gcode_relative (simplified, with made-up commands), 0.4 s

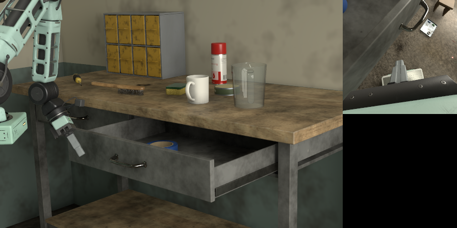R 429 125 64, 49 -23 -84, 2 -96 27, 0. Camera 698 -1617 558, 1 98 -21, 100 -2 -4

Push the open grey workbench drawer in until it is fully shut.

G91 G1 X11.1 Y31.7 Z-11.9 A10.6 B-3.1 C9.5 S0.0
